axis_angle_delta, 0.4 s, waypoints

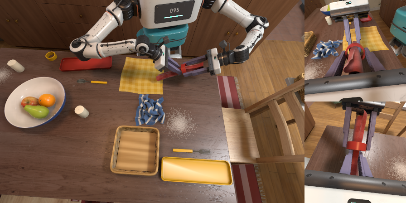R 381 -12 126, 23 73 -64, 96 -30 0, 18. L 390 16 140, -25 -83 -50, -96 29 0, 61. Base. Camera 815 -285 754, -41 12 -90, 24 97 2

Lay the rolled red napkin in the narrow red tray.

right position: 0.0 0.0 0.1; rotation: 0.73 -0.68 0.06 0.1; gripper: 1.2
left position: -0.1 -0.1 -0.2; rotation: 0.90 -0.22 0.38 0.2; gripper: 5.5
